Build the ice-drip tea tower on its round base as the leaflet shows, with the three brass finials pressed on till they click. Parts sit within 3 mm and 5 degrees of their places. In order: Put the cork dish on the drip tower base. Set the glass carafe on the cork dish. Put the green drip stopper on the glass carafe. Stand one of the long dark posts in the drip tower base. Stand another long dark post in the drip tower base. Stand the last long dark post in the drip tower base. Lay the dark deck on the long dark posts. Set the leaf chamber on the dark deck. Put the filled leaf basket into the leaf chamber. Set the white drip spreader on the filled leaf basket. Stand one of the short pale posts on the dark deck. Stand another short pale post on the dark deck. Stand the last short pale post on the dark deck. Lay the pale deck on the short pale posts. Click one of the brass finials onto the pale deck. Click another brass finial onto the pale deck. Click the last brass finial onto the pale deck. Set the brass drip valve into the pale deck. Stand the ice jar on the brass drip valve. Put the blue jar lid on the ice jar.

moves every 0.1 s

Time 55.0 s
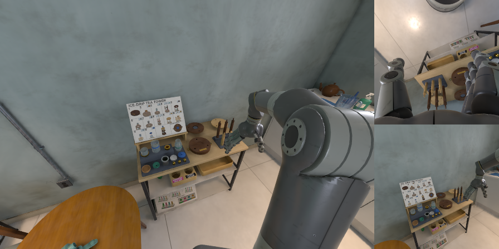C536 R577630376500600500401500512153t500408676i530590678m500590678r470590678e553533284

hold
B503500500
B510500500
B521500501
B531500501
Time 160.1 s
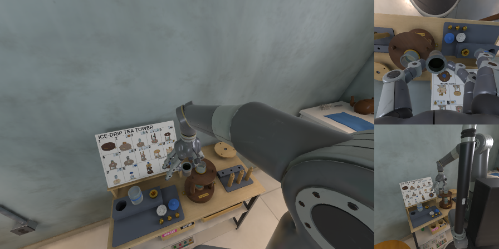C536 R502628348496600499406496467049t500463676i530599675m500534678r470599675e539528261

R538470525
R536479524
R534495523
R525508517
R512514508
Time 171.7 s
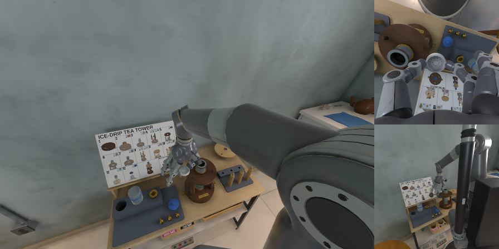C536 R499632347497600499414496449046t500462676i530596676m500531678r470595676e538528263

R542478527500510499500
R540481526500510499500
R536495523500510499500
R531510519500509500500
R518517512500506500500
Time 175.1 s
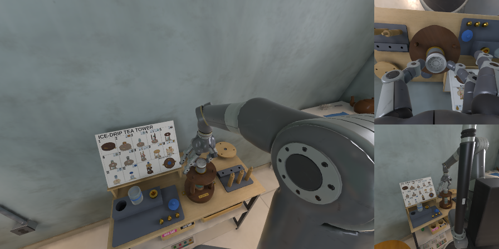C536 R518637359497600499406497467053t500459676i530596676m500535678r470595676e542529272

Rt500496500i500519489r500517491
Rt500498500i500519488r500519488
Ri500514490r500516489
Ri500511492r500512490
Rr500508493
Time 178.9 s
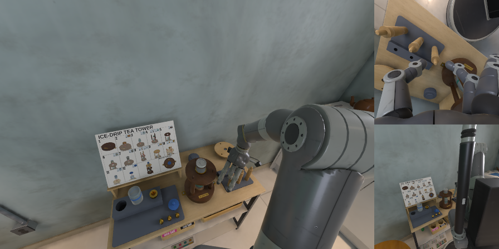C536 R567666362497600496434495425042t500465676i530621661m500530677r470620661e556535288

R500520500t500505499i500503497m500494499r500504496
R500515500t500509498i500499500m500488497r500501499
R500511500t500502500i500502498m500498500r500504497
R500506500t500505499i500498502m500494499r500502498
R500503500t500498501i500503498m500506502r500505496
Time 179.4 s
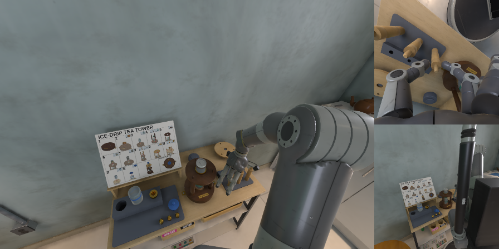C536 R567672362497600496434495425027t500472675i530623659m500522677r470622660e557537292

Rr500503497
Rt500498501
hold
hold
Rt500505500m500495500
hold
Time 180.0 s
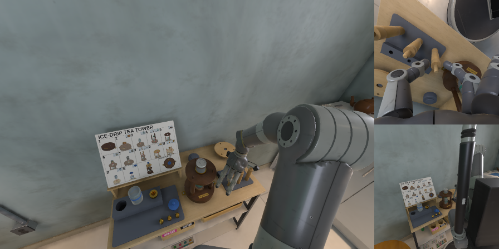C536 R567672362497600496434495425030t500472676i530625657m500525678r470625657e557537292

Rt500505500m500495500
Rt500505500m500495500
Rt500505500m500495500
Rt500505500m500495500
Rt500502499m500496498r500499501
Rt500506497i500497503m500488495r500494505
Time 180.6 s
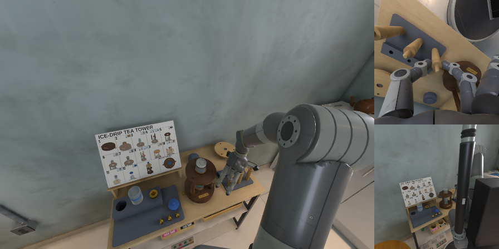C536 R567672362497600496434495425020t500477676i530625657m500521679r470624657e557537292

Rt500511495i500493506m500481492r500493506
Rt500513495i500491508m500481492r500492506
R500495500i500492506m500481493r500492506
R500487500i500492506r500492506
R500476500500502500500i500493505r500492505
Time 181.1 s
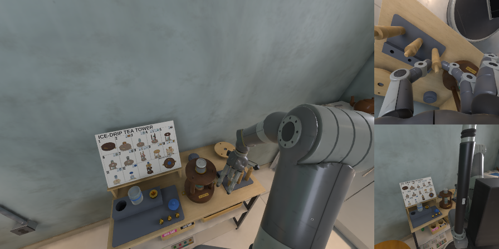C536 R567670362497600496434495425018t500478675i530611668m500519677r470613666e557536291

R500464500500505500500r500492505
R499456500500506500500r500492505
R497452500500507500500r500492505
R492452502499507500500i500502499r500492504
R487452504499507500500r500493504
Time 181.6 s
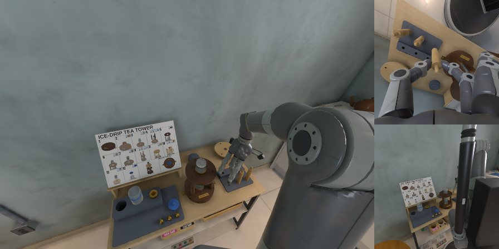C536 R565646363497600497426496433018t500478675i530606672m500519677r470601674e551531279

R480456505499508501500r500494503
R474459506499508501500
R468463508499507500500
R463468509499507500500
R460472510500507500500
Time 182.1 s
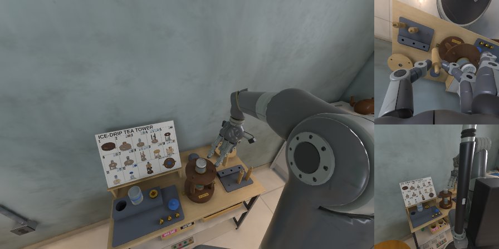C536 R549624366496600497417495444018t500478675i530608670m500519677r470595676e547529273

R459474510500507500500
R459474510500507500500
R458474510500507501500
R458479510500507501500
R456488511500507500500
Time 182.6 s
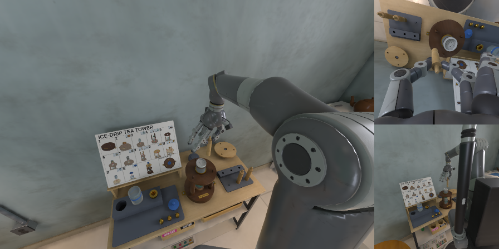C536 R526610372495600498410495457018t500478675i530608670m500519677r470595676e543530276

R462504510500507500500
R474524506500507501500
R487530503500505501500
R496523501500503501500
R500513500
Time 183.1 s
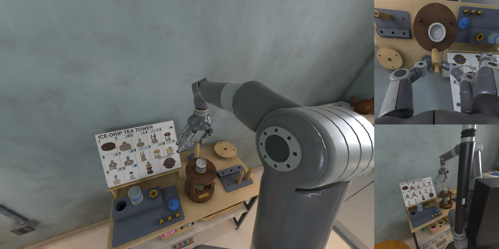C536 R513619375495600498406495467018t500478675i530608670m500519677r470595676e542532283

R501506499
R501503500
hold
hold
hold
hold
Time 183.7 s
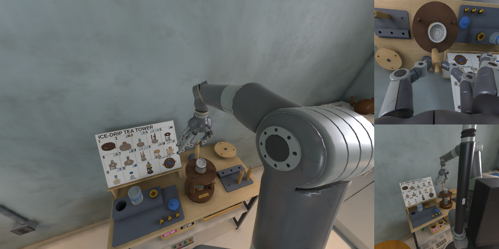C536 R514621375495600498406495467018t500478675i530608670m500519677r470595676e542532283

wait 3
R499503499
R499506499
R499507500
R500506500
R500505500
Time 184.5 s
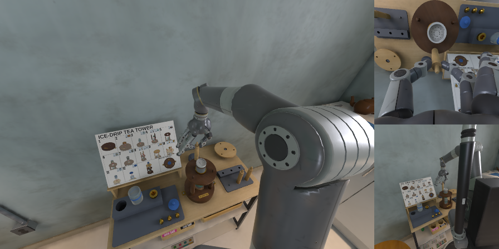C536 R513624375495600498406495467018t500478675i530608670m500519677r470595676e542532283

R500505500
R500507500
R500509500
R500507500
R500503499
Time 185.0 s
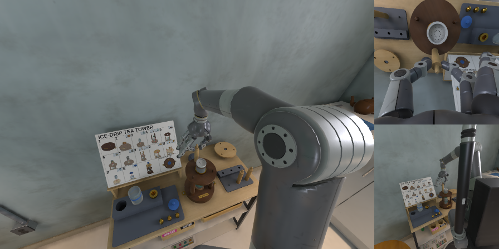C536 R513628375495600498406495467018t500478675i530608670m500519677r470595676e542533284

R500501499
R500501500
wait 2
Rt500509497m500486495
Rt500503499m500495498
R500500500t500499500m500501500
Rt500498500m500502500
Rt500497500m500503500
Rt500496500m500503500
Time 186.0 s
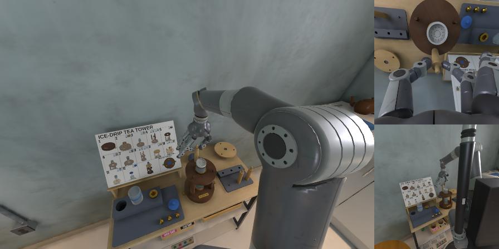C536 R513628375495600498406495467023t500476675i530608670m500522678r470595676e542533284

Rt500494500i500508494m500506500r500514492
Rt500496500i500512491r500517491
Ri500512490r500517490
Rt500499500i500509493r500516489
Ri500505496r500512491
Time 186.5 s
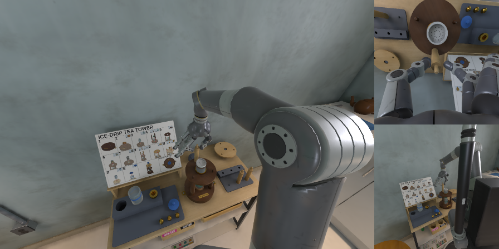C536 R513628375495600498406495467034t500471675i530618662m500527678r470615665e542533284

R500499500r500509492
R500497500500501500500i500504496
R500490500500502500500r500504497
R501481500500503500500i500502498
R504468499500504500500
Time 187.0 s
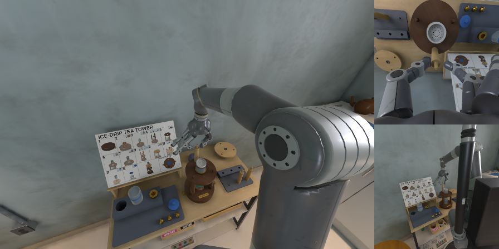C536 R513623375495600499405494470034t500470675i530624657m500528678r470623658e542532283

R510459499500505499500r500502498
R523463497500507499500
R537476496499507500500
R546494495499507500500
R549510495500507500500
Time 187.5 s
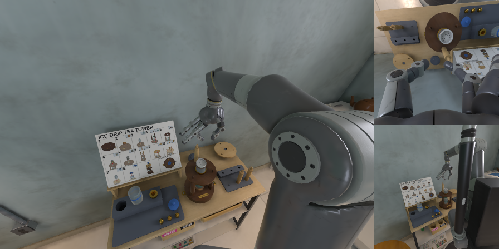C536 R529608373495600499402495481034t500470675i530625657m500528678r470625657e543530276

R548518495500507500500
R548521494499507500500
R548522495499507500500
R547522495500507499500
R547522495500507499500
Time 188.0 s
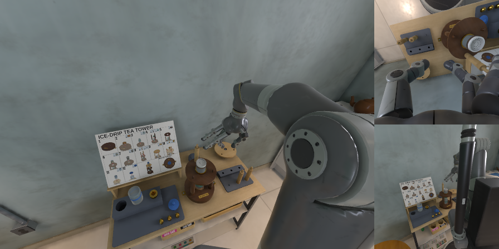C536 R555620370495600499400494495034t500470675i530625657m500528678r470625657e547530275

R546524494500507500500
R543529495501507500500
R539534496501507499500
R530540497500507499500
R523545497500507499500
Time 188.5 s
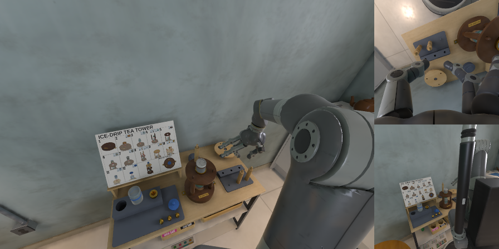C536 R578638368494600500401494509034t500470675i530625657m500528678r470625657e554532280

R514546498500507499500
R507543499501506500500
R502532500501504499500
R500519500501503499500
R499509500
